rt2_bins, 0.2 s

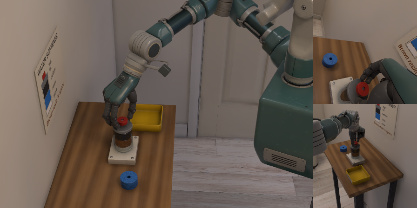R 515 101 127, -1 0 -100, 33 94 0, 38, tips 15 20 124, 23 73 125, 6 73 125, -10 40 65, -21 39 59. Base. Camera -75 1007 985, 38 -71 -60, -88 -47 0

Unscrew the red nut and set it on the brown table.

0 130 127 128 128 128 128 181 128 132 128 128 124 128 128 124 128 128 128 128 128 128 128 128 128 128
